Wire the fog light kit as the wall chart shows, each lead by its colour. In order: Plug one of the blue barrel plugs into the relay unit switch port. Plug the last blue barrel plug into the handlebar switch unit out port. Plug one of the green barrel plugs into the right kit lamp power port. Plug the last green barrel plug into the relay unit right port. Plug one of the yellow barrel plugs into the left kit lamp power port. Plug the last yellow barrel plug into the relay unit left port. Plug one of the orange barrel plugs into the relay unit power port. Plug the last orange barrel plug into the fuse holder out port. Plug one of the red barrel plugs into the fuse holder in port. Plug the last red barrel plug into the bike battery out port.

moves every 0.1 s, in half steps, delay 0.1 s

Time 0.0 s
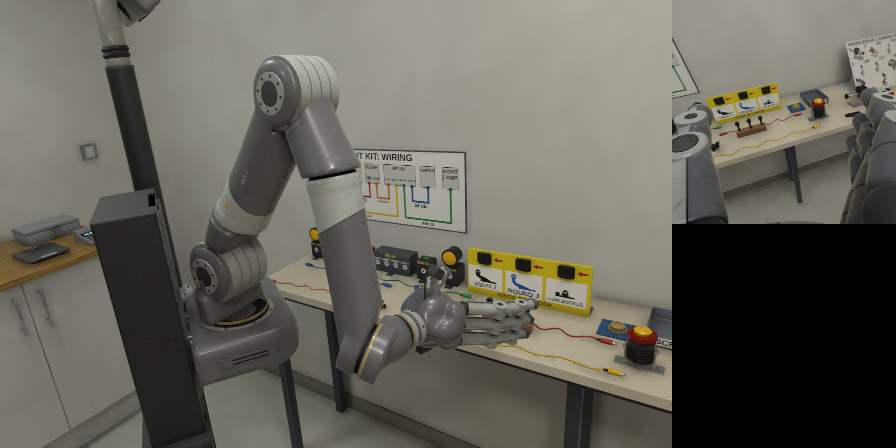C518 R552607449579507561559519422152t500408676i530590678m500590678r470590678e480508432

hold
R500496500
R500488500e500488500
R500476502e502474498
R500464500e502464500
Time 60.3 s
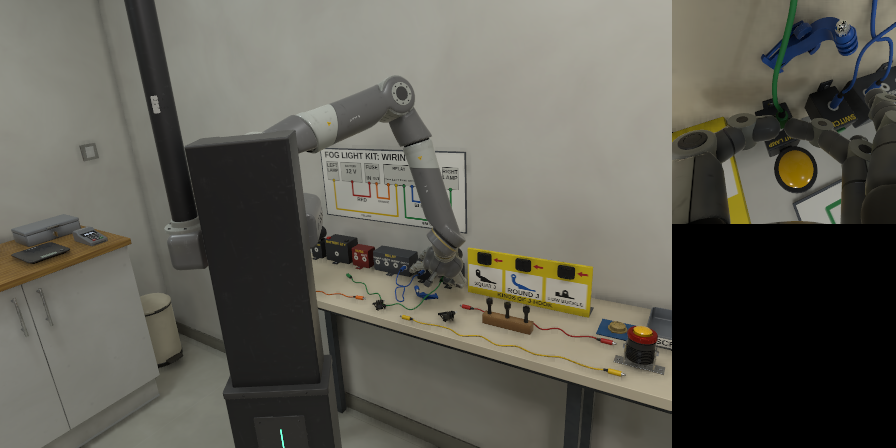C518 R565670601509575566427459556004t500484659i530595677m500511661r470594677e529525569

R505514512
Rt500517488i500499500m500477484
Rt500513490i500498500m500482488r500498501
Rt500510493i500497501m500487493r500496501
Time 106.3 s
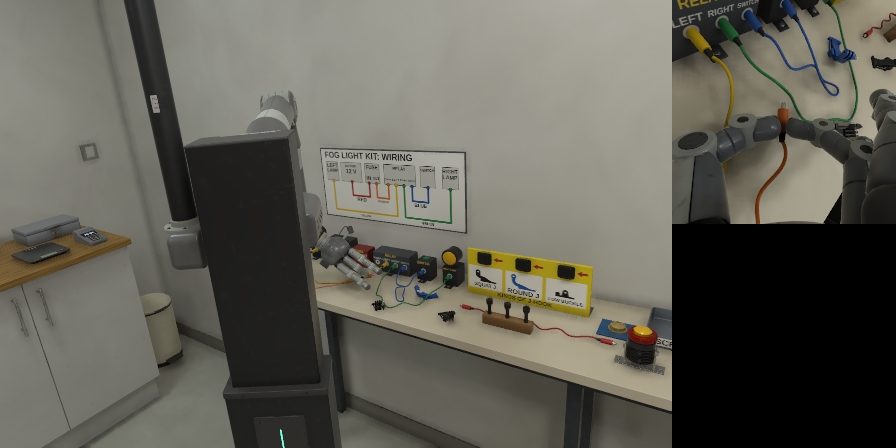C518 R505670623574567493524464410004t500484659i530598675m500512660r470599675e450526611

R517498555482438496500i500497501r500497501e496502500
R515500555483440493500
R509504555487442491500
R500508552491452491500r500498501
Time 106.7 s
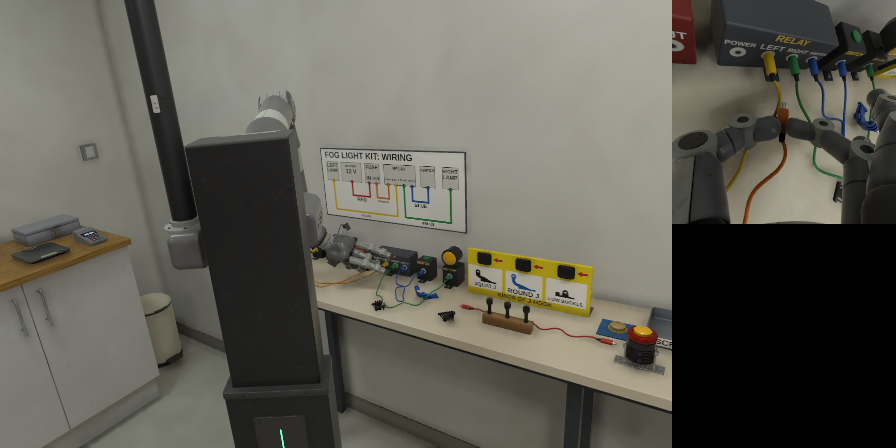C518 R509670636574564518558451435004t500484659i530595676m500512660r470596676e448528611

R494510549493462493500
R499512540498478496500
R506514528
R505510514t500515490i500499500m500477485r500499500
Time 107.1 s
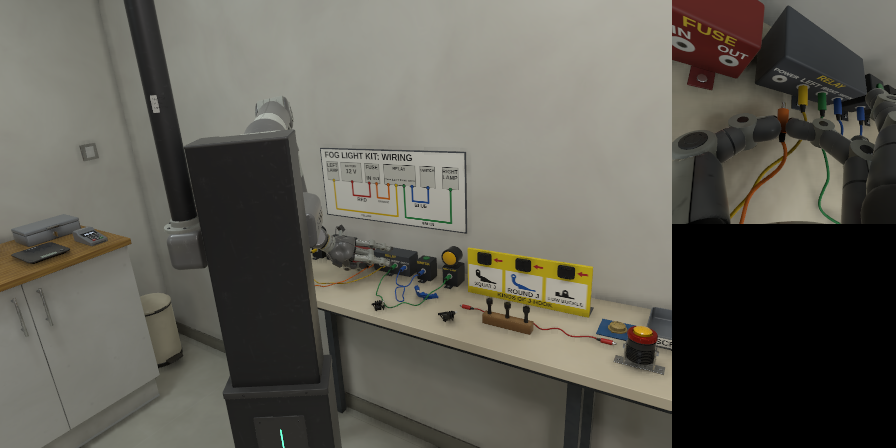C518 R509672645572562529567447448004t500484659i530595676m500512660r470595676e447532612

R502502504t500512492i500497501m500482489r500497501
Rt500509494i500497501m500486492r500497501
Rt500508495i500499501m500488494r500499500
R500500502r500501500
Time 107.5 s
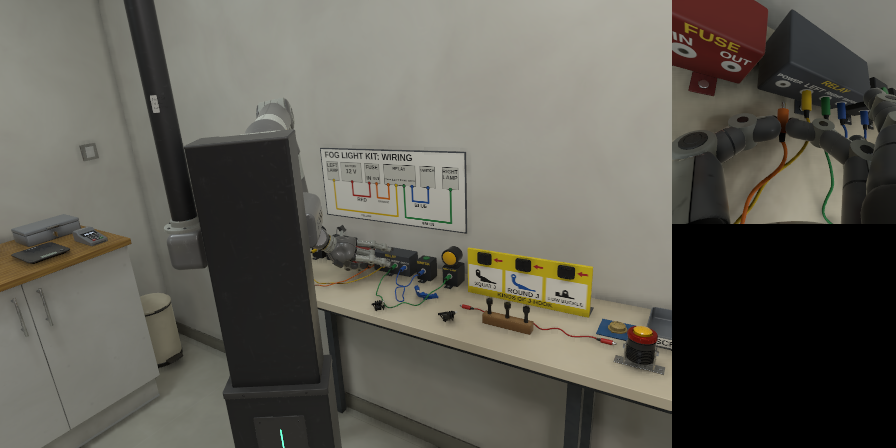C518 R509673645572562530567447448004t500484659i530592677m500512660r470592677e447532612

R505502508500498500500i500501500m500488493
R509502511500496500500
R513500515
R513500517
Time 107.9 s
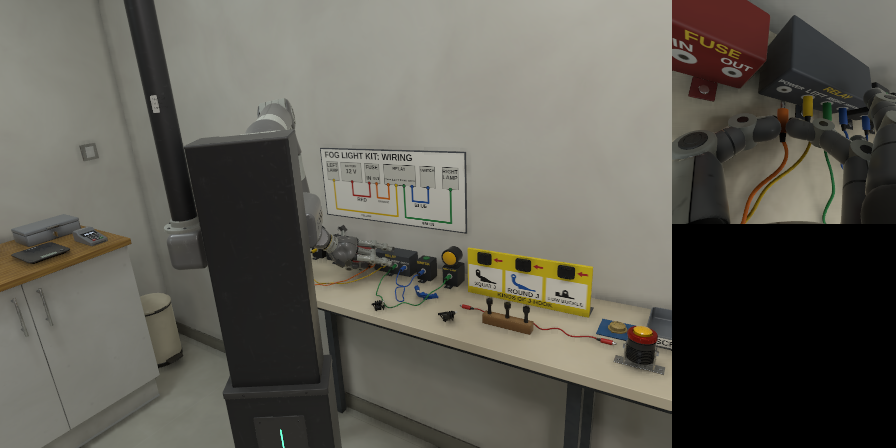C518 R510673647572562531568447449004t500484658i530593677m500512661r470594677e448533612

R511500513
R507500509
R504500506
R504500504
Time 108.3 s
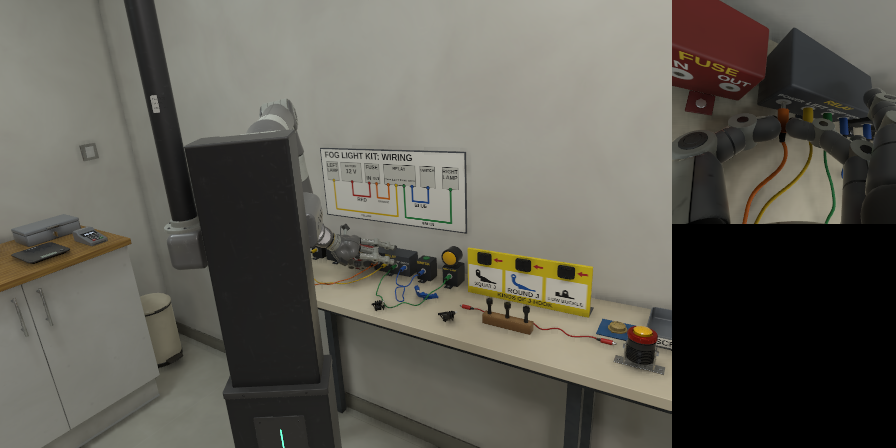C518 R512673650572562531568447449004t500484658i530593677m500512661r470594677e450533612

R504498506
R504498506t500509494i500501499m500486492r500501499
R506498505t500511493m500484490
Rt500512492m500481489
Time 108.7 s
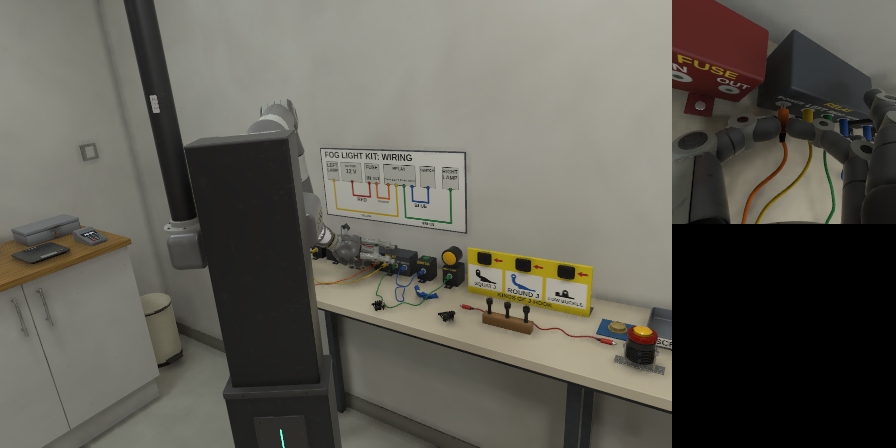C518 R513673650572563531568447449004t500484658i530593677m500512661r470594676e450533612

R506498505t500514491m500479487
R507498507t500515490i500501500m500477485
R513498517t500517489m500475483
R520498524
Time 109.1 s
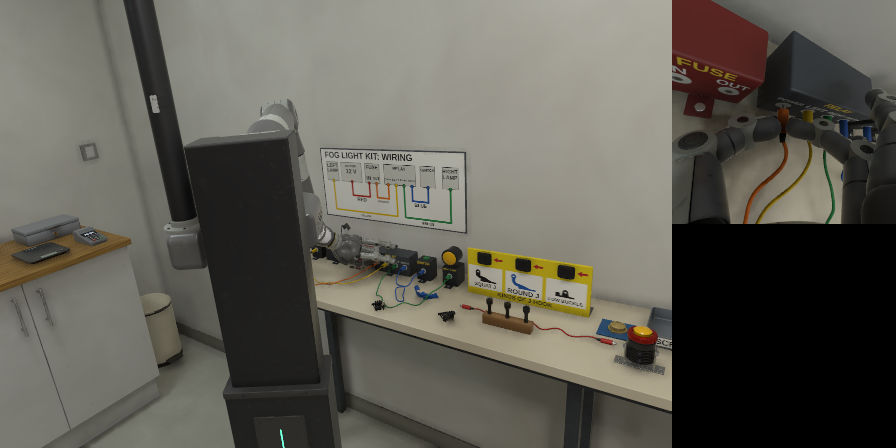C518 R513673651572563531568447449004t500485658i530595676m500512661r470595676e450533612

R520496524
hold
hold
hold
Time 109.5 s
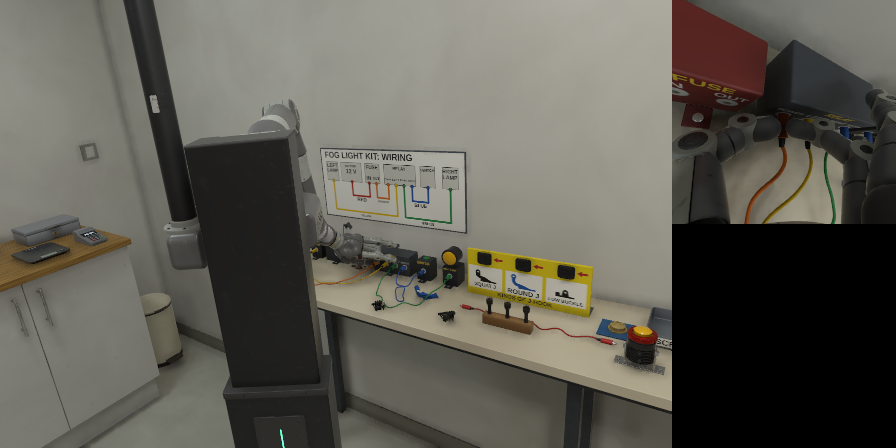C518 R514673653572563530568447449004t500485658i530595676m500512660r470595676e452534612

R504498504
R498500498e502500500
hold
R498500498t500513492m500480488
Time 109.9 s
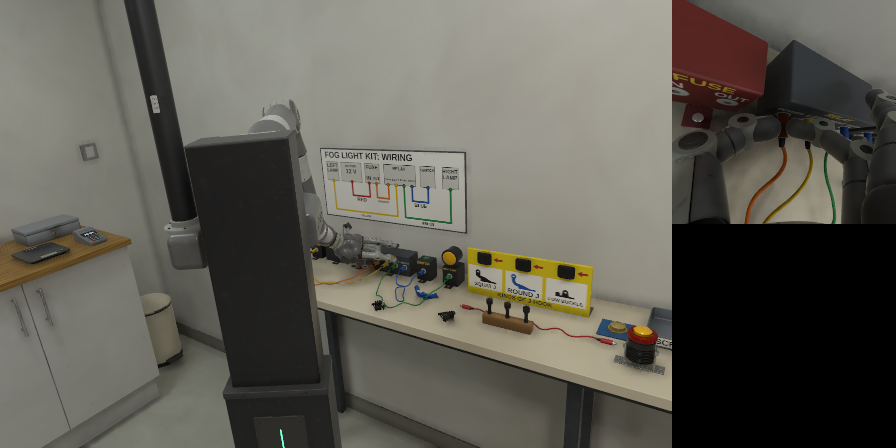C518 R514673653572562531568447449004t500485659i530595676m500512661r470595676e452534612

R500500498t500504497m500493496
R500500500t500499500m500501500
Rt500498500m500502500
Rt500496500m500504500
Rt500495500m500505500
Ri500515492m500505500r500514493
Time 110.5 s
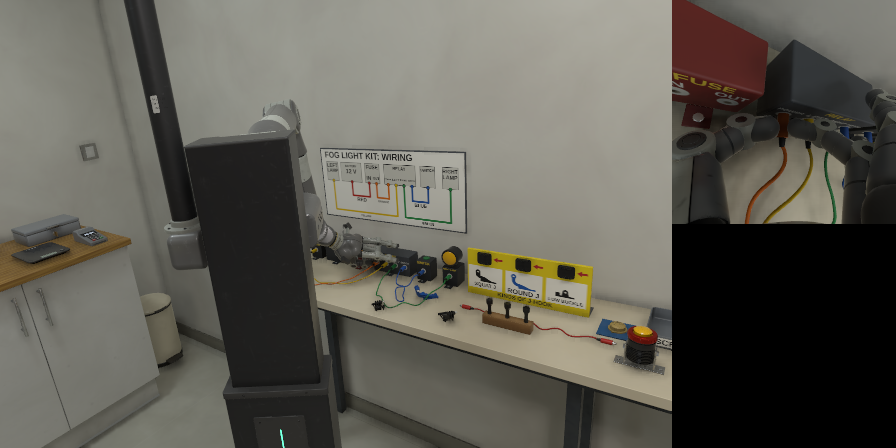C518 R514673653572562531568447449009t500482659i530595676m500514661r470595676e452534612

Ri500519489r500517491
Ri500519488r500517490
R498498500500498500500i500516489r500516489
R486486497500494500500t500499500i500511491r500513490
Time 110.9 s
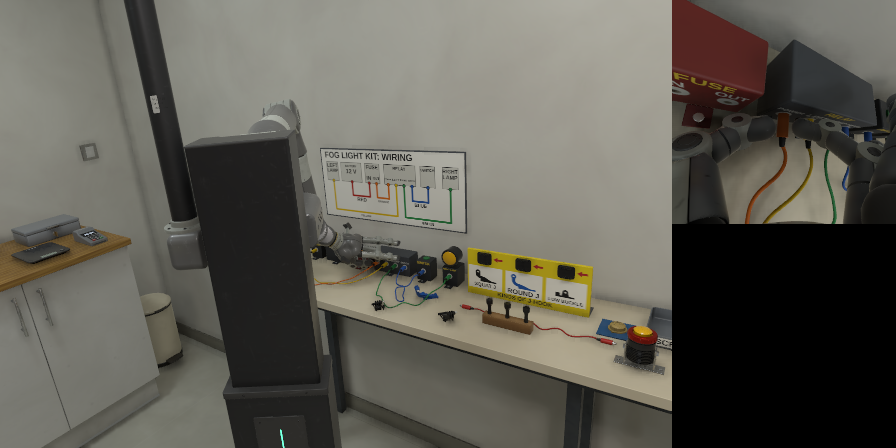C518 R514673653572562531568447450016t500479658i530617664m500518661r470614665e452534612

R469474493502488502500i500508494r500510492
R453472490502472504500e507460493
R445474491504458506500i500505496e527458492
R443478491507450509500
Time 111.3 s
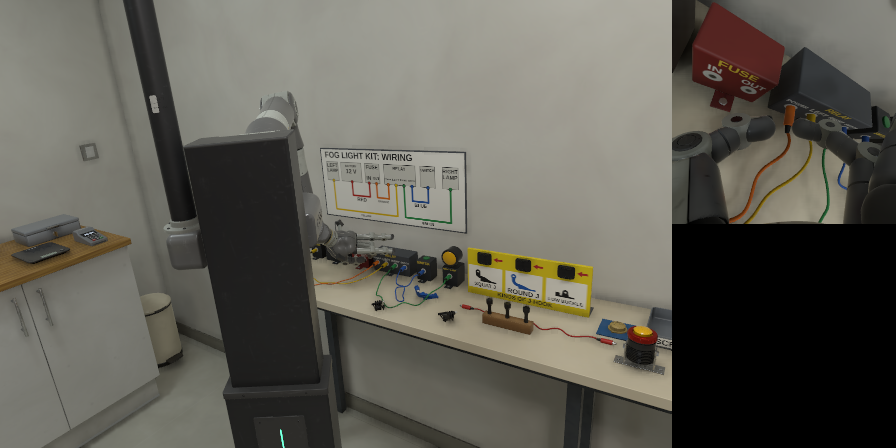C518 R504667651562563546578449464016t500479658i530623659m500518661r470624657e453525611

R441484489505444512500i500502498
R437488489505440512500
R439492491505438514500
R441496491503436516500
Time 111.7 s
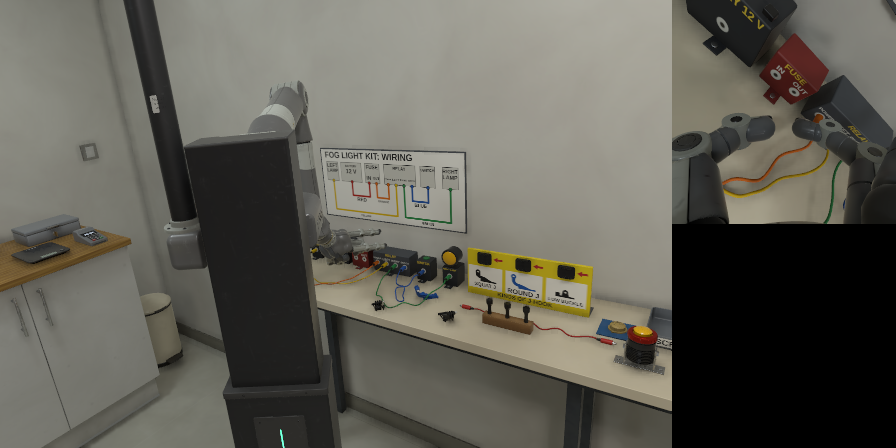C518 R490664650531565569590457500016t500479658i530625657m500519661r470624657e463520609

R443496491501436514500
R443496491499436514500e530498494
R443498493499436514500e486506505
R439502493495434514500e459520511
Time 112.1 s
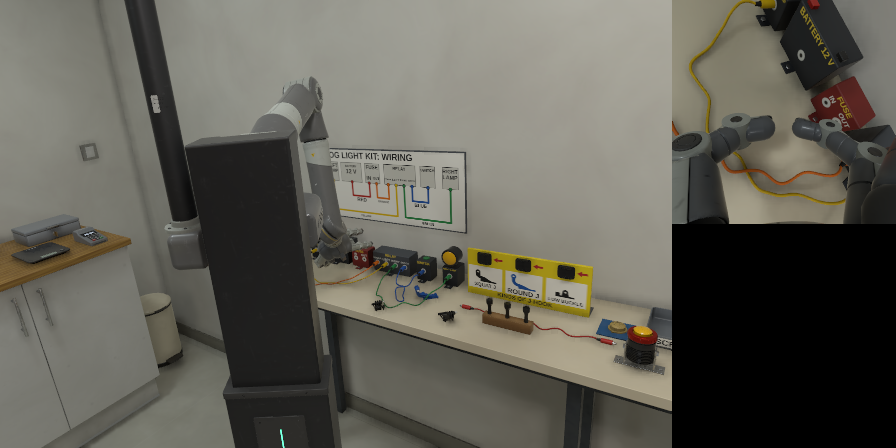C518 R478663648495567574586465537016t500479658i530625657m500519661r470624657e470520607

R433504494493428515500e449528514
R427506490491422515500e459534513
R419510489489420513500e471534510
R419516489487424511500e481530508
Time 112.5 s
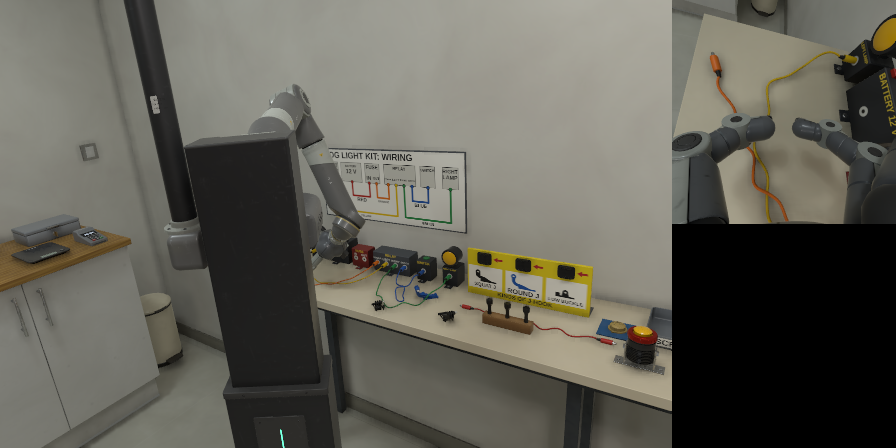C518 R458665645446567550549477584016t500479658i530625657m500519661r470624657e458527611

R423518490487434507500
R435520493490448505500
R454522498494466502500
R472516500496482502500
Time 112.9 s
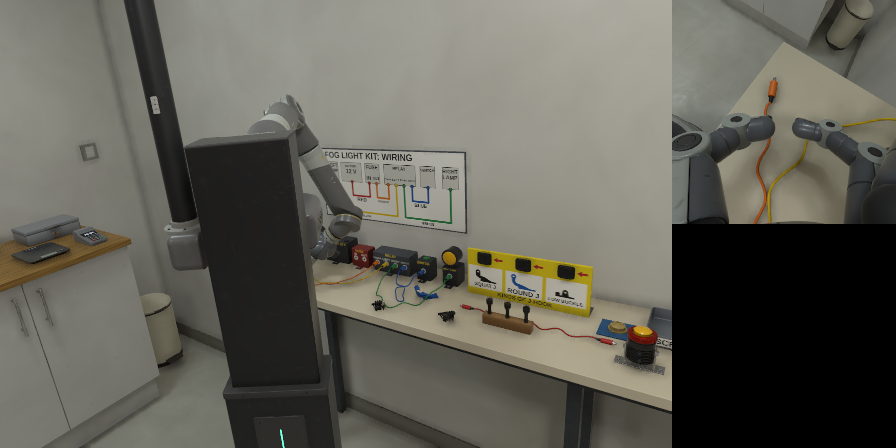C518 R445669643429568522516485598016t500479658i530625657m500519661r470624657e454532612

R488508501
hold
hold
R482512501
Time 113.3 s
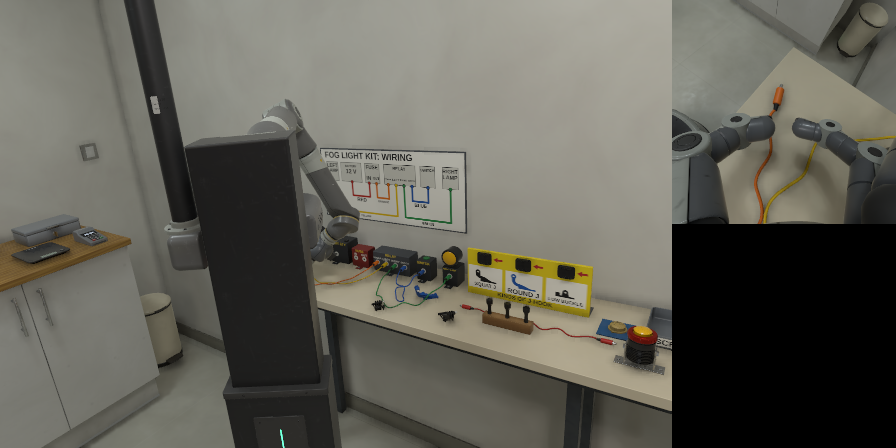C518 R442670643428567517511487598016t500479658i530625657m500519661r470624657e453535612

R464524503
R454530504502500498500
R454530504
R464528503
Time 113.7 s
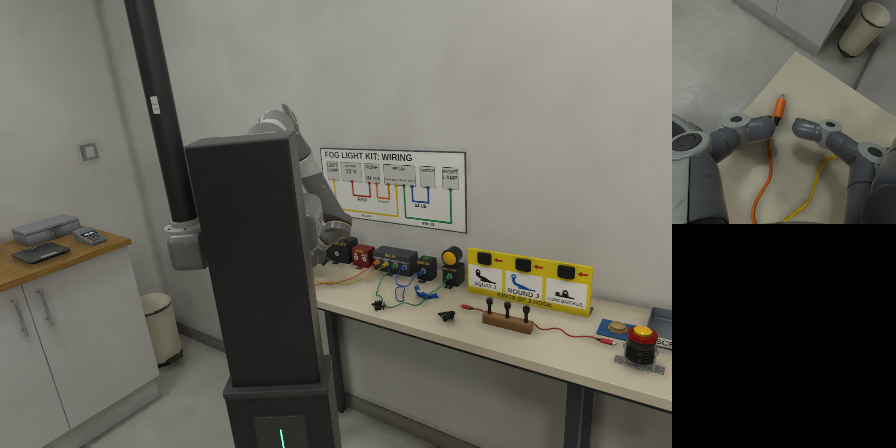C518 R434675644428568518511486598016t500479658i530625657m500519661r470624657e449538613

R476524502t500505500m500495500
R488518501m500494500e490518501
R496512500t500505500e494512500
R500506500t500504499m500494499e498506500
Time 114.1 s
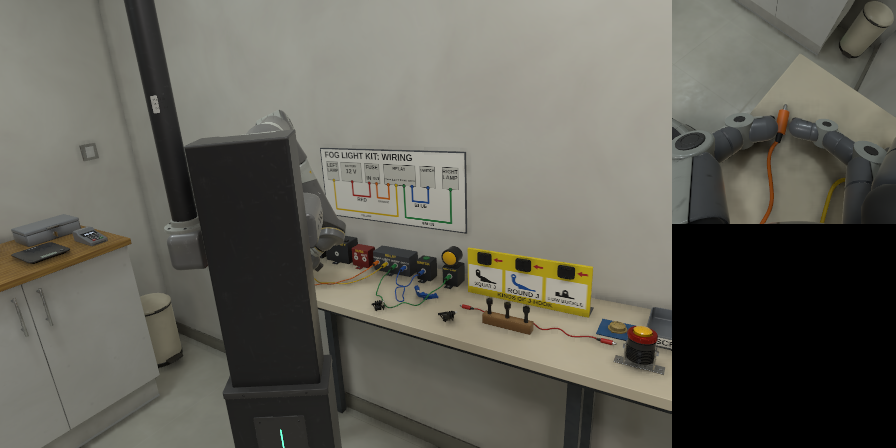C518 R430680644429568518511486598009t500482658i530625657m500514661r470624657e446542613

Rt500504500m500494500
Rt500500499i500499501m500497498
Rt500501498i500495504m500495496r500495504
Rt500502497i500493506m500494495r500493506
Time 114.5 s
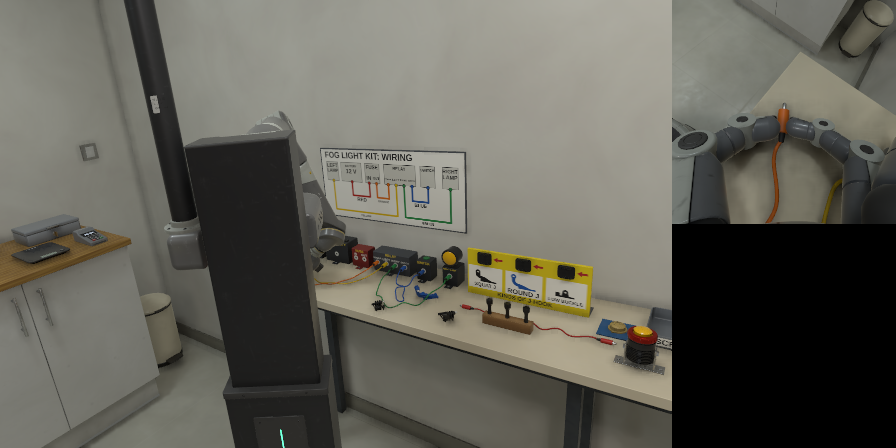C518 R430681644429568518511486598005t500484658i530624657m500512661r470624657e446543613

Rt500501499i500493506m500498498r500493506
R500498500i500492506m500497498r500492506
R502486500t500504497i500492506m500493496r500492506
R504474500500502500500t500508495i500493505m500488493r500492506
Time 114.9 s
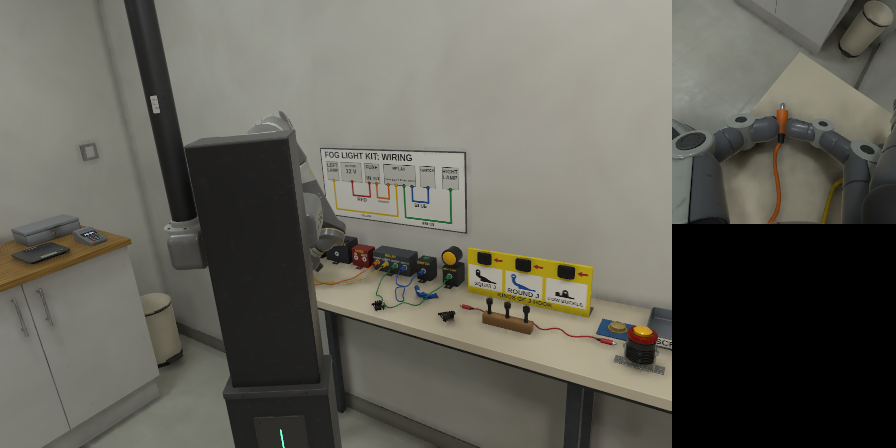C518 R430679645429568518511485598005t500483658i530614666m500511660r470614665e446541613

R514466503500510500500i500492505m500487493r500492505
R529464510502518500500t500507496i500492505m500490494r500492505
R543478512506532500500i500492505r500492505
R555494511510546497500i500492504r500492505e526478498
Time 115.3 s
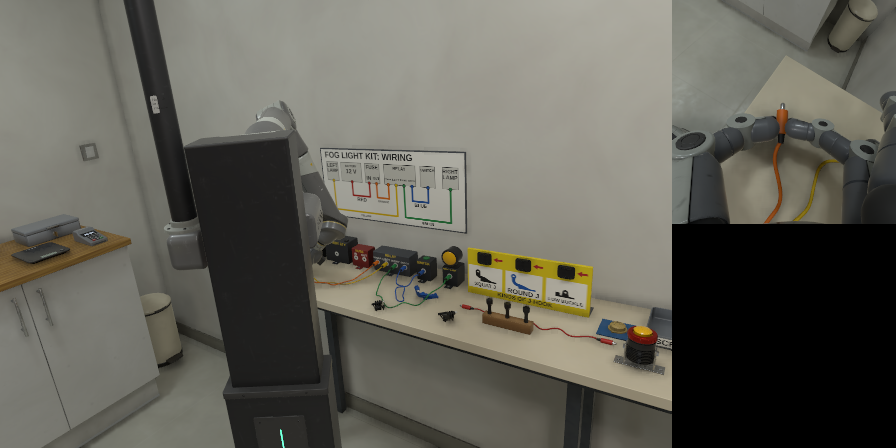C518 R436673647433568530526483595005t500483658i530605672m500511660r470605671e450534612

R561500509509556493500t500508495m500487493e526486498
R561500509509562491500i500496502m500489494e524486498
R559500507509566491500t500509495i500495502m500486492e514486497
R557500507509566489500t500511494m500484490e502488498
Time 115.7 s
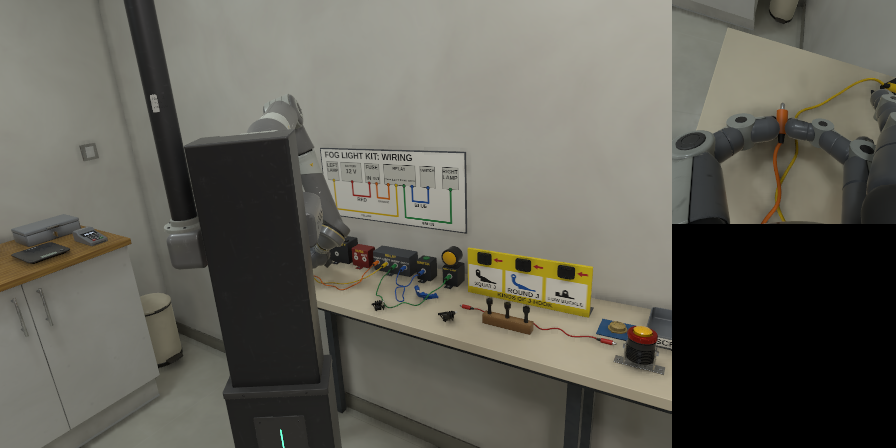C518 R450673649458568561564475573005t500483658i530598675m500511660r470599675e454530612

R555498505507566487500t500512492m500482488e488490499
R553498506505566486500t500514491m500479486e476492500
R553502506503566484500t500515490m500477484e458496499
R553502506501566484500e446496498
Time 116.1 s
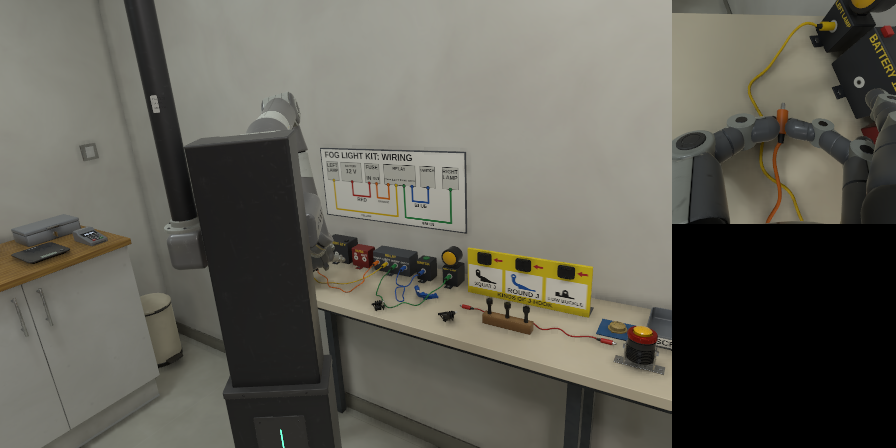C518 R462672651494568573586466538004t500483658i530595676m500511660r470599675e452529611

R551500508499566486500t500517490m500475484e433498495
R551498508499566486500e423500492
R551498508497564486500
R549500508497560486500e421510489
